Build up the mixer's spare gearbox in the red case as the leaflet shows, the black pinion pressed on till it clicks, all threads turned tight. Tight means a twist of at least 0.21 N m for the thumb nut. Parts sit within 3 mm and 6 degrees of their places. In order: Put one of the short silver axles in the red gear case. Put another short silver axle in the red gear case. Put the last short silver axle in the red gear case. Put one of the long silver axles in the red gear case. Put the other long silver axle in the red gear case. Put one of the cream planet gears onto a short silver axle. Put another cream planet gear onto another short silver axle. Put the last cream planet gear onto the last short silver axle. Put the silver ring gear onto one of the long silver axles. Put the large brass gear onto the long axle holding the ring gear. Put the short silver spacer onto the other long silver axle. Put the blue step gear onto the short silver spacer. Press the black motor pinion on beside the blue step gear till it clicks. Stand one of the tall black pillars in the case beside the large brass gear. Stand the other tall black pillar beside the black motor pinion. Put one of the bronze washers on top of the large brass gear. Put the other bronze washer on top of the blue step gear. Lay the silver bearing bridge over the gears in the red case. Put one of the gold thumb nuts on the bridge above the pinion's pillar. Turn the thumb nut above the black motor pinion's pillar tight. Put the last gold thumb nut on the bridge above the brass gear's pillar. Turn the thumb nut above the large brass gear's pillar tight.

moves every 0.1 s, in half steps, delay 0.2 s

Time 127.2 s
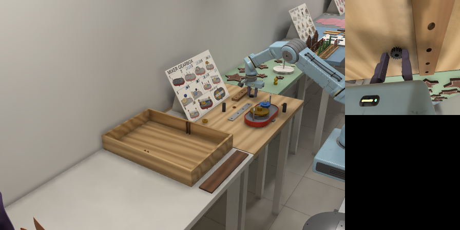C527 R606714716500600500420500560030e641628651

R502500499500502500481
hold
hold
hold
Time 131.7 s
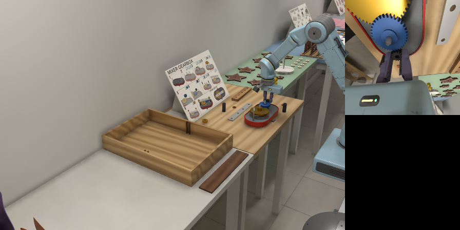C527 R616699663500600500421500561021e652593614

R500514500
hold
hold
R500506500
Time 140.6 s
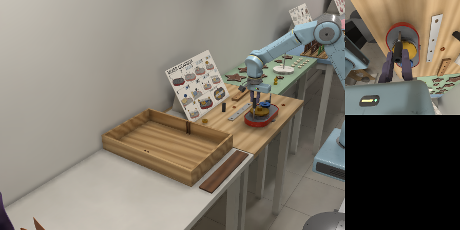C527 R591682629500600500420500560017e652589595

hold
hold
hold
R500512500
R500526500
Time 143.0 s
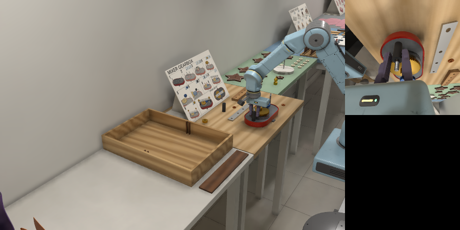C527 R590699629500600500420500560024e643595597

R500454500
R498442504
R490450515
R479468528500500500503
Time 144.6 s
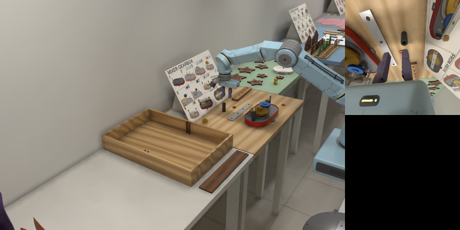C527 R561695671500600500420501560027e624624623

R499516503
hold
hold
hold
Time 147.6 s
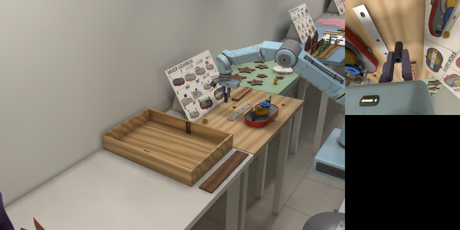C527 R566688672500600500420500560017e629616621

R592466495e567428484
R599478496
R598490494
R601496495
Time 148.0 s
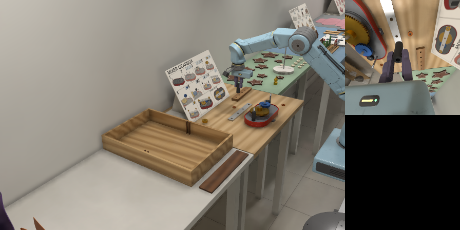C527 R584678671500600500420500560017e643600617

R601500495
R598500494
R589502494
R579504496
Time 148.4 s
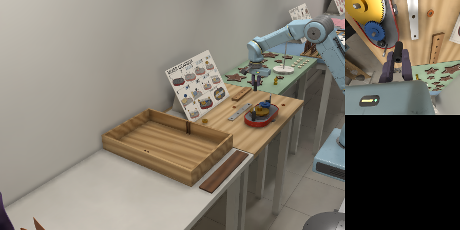C527 R606677669500600500420500560017e657590614

R552510498
R527514498
R509510499
R502504499
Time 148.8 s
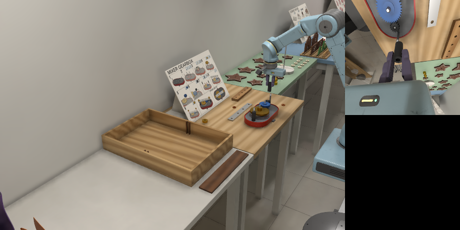C527 R620679669500600500420500560017e663587613

hold
hold
hold
hold
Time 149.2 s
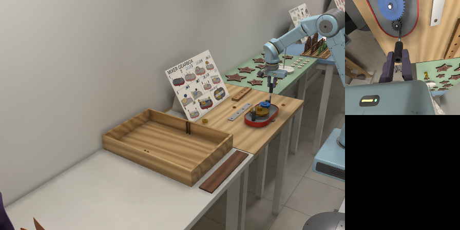C527 R621680669500600500420500560017e663587613

hold
R500502500
R501506502
R501508502
R500508500
R500510500
R500510500
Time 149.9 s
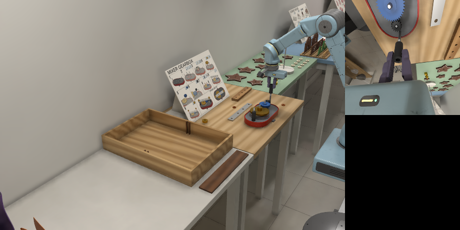C527 R621681669500600500420500560017e663587613

R500506500
R500502500
hold
hold
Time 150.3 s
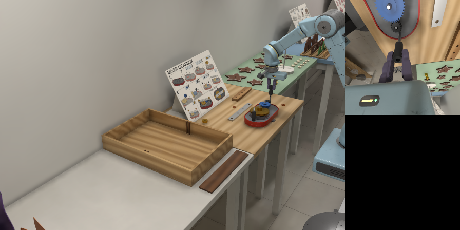C527 R621683669500600500420500560017e662587614

R500512500
R500526500
R500538500
R500544500
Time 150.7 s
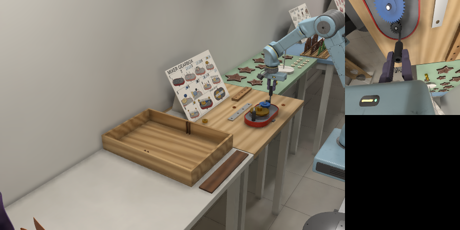C527 R621686669500600500420500560017e661588614

R500548500
R500548500
R500536500
R500524500
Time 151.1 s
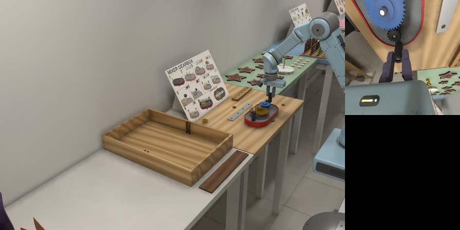C527 R621696669500600500420500560017e656592618

R500512500
hold
hold
hold
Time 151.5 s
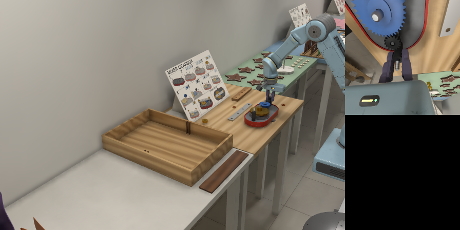C527 R621699669500600500420500560017e655593619

R500500500500500500510
R500500500500500500506
hold
hold
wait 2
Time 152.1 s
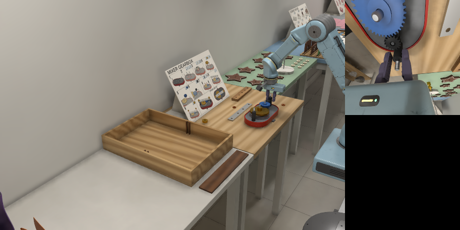C527 R621699669500600500420500560023e655593619

hold
R498496501
R497482502
R498466501
R500450500
R505442504498498501505
R525456515498492501500
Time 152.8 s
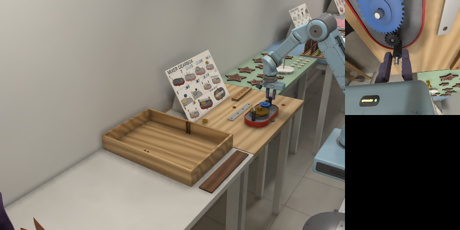C527 R621694669500600500420500560023e658591617

R550476531500486500500
R569496543500480500500
R579514549500474500500
R572546544500474500500
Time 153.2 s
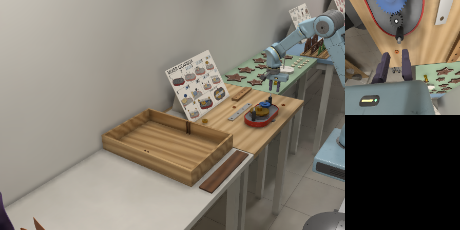C527 R628686674500600500415500553028e665588618

R553574532500474500500
R533588520500476500500
R518584511500478500500
R506564503500484500500
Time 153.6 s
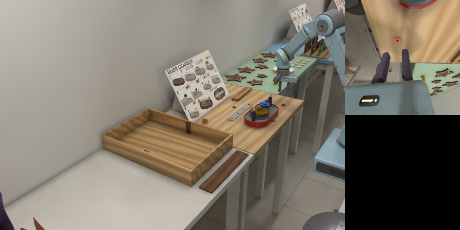C527 R642698682500600499407500536028e666592629

R501540502502490499500
R500520500
hold
hold
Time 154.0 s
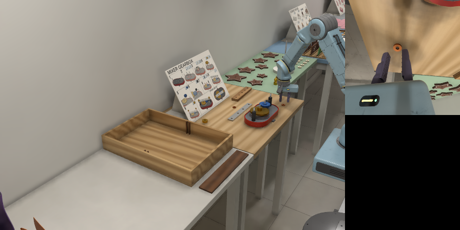C527 R643710683500600500403500525028e663596635

hold
hold
R502508499
R502518499
R503520501
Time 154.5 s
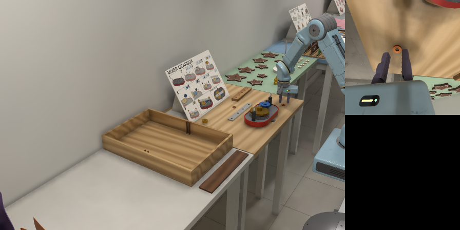C527 R643711683500600500403500525028e663597635

R503514501
R502508499
R500502500
hold
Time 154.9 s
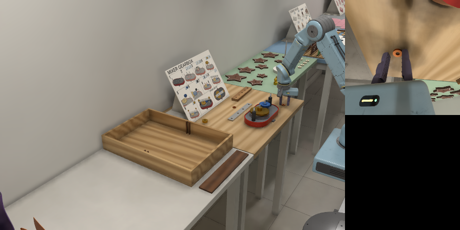C527 R644714683500600500403500525028e662598637

R500500500500498500481
hold
R500500500
hold
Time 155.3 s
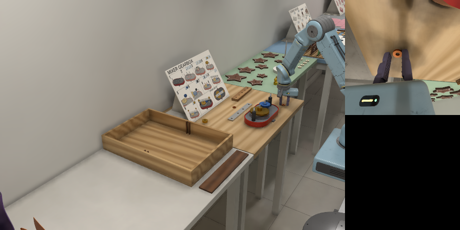C527 R644714683500600500403500524019e662598637

hold
hold
hold
hold
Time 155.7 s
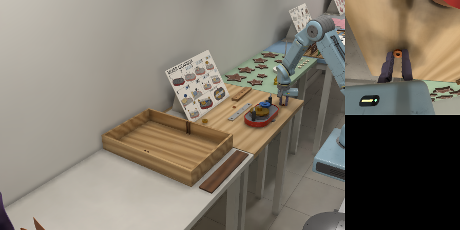C527 R644714683500600500403500524018e662598637

R499482498500504500500
R496458498500506500500
R491434492500510500500
R484416484500514500500
R469412470500514500500
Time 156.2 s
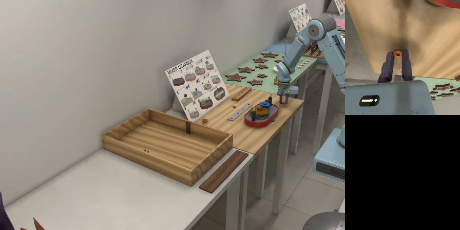C527 R643708683500600500404500528018e664594632

R452420456500514500500
R436438442500516500500
R428458431500516500500
R424478429500516500500
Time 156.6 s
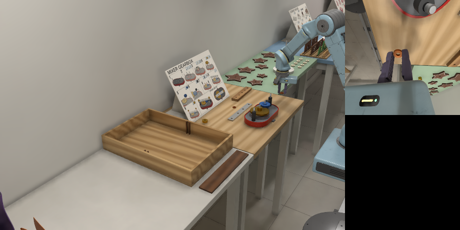C527 R635690675500600500408500538018e666587618

R420492426498516501500
R417498425498516501500
R421502428500514500500
R425506430500514500500
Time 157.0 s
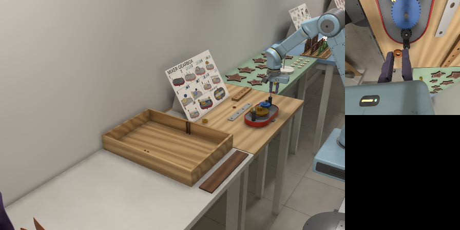C527 R618685659500600500413500550018e661586609

R434512439500514500500
R457520458500510500500
R478524478
R492514493499502503500
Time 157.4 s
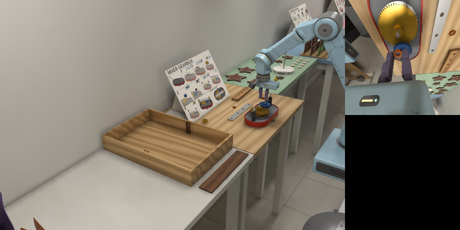C527 R603687644500600500419500559018e654589603

hold
R501500502500500500500
hold
hold
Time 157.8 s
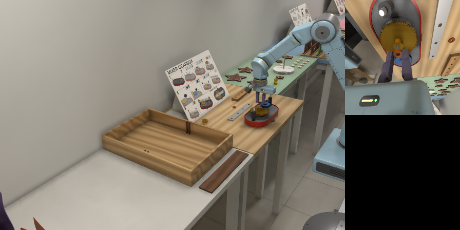C527 R601690643499600500420499560018e653590603

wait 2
R499502498
R501506497499500498500
R502510499
R500512500
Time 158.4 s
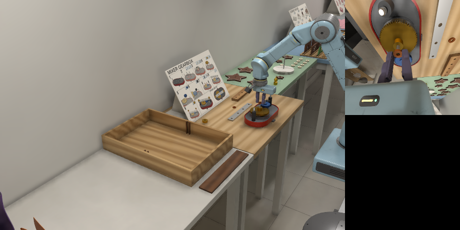C527 R601691643500600500420500560018e652590603

R500512500
R500510500
R500510500
R500510500
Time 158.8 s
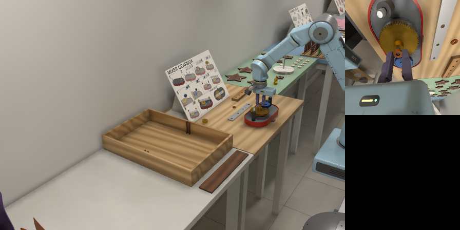C527 R601693643500600500420500560018e651591603

R500510500
R500510500
R498508501
R498504501
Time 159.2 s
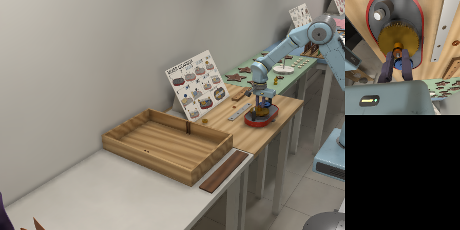C527 R601695643500600500420500560018e650592604

hold
R500500500
hold
R500500500500500500510
R500500500500500500506
hold
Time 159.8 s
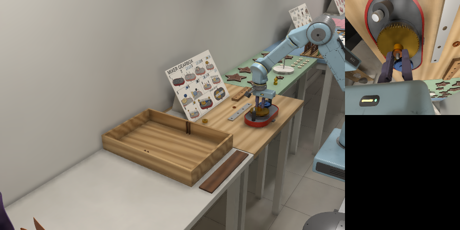C527 R601696643500600500420500560019e650592604

hold
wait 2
R498500501
R497498502
R498486501
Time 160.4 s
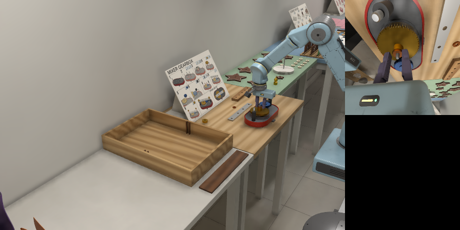C527 R601696643500600500420500560024e649592604

R499472503500500500503
R491466517
R478470534
R463482556
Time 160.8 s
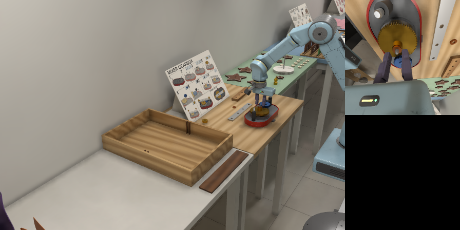C527 R600691644500600500420500560027e651591604

R454494573
R449502583
R448504586
R447512584
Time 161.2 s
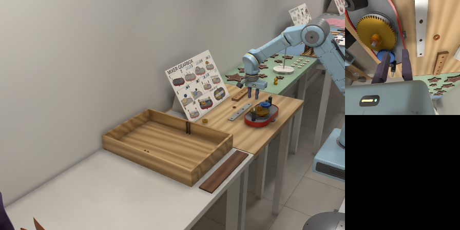C527 R591688659500600499420501560027e644598612

R450524578
R455544570503500501500
R463564561
R475574540
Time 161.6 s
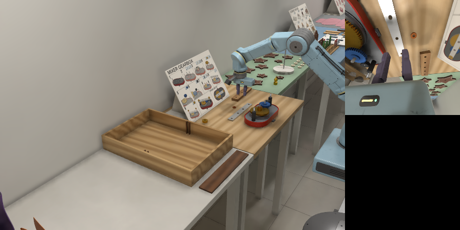C527 R580694676501600500420501560027e634612624

R487570521
R493554508
R498536504
R500516500
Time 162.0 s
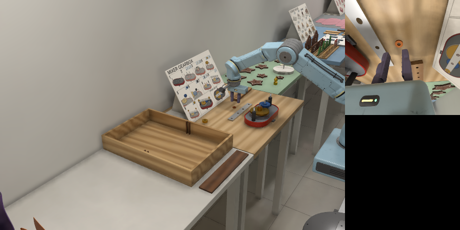C527 R576708682501600500420500560027e628623630

hold
hold
hold
hold
R500510500
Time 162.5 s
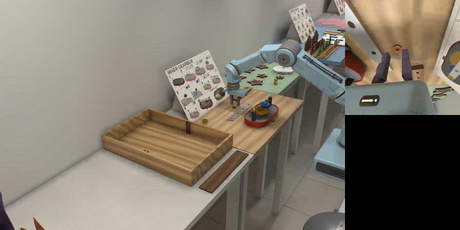C527 R576710682500600500420500560027e628624630

R500518500
R500520500498500501500
R502514499
R502508499
hold
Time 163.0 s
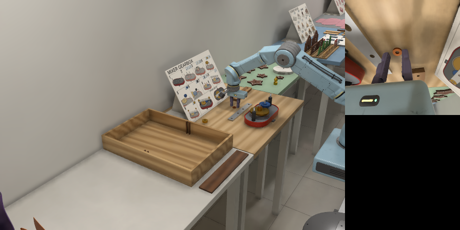C527 R576714682500600500420500560027e627625631

hold
R500500500500500500481
hold
hold
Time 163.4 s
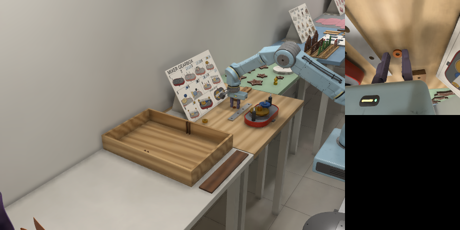C527 R576714682500600500420500560027e627625631

hold
hold
hold
hold
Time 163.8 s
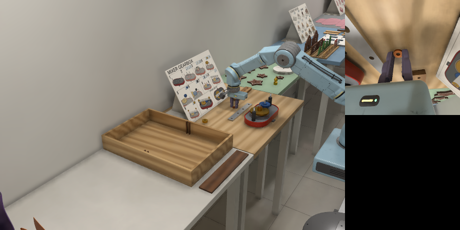C527 R576714682500600500420500560017e627625631

hold
R500482500
R502462499
R508436493
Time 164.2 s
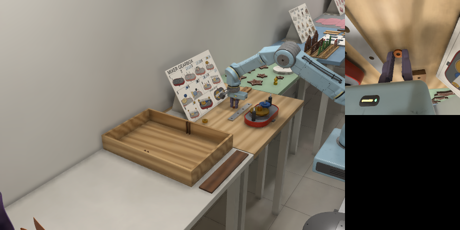C527 R576713682500600500420500560017e627625631

R514420487
R530412476e540436474
R546422464e550428466
R561440450e554422457
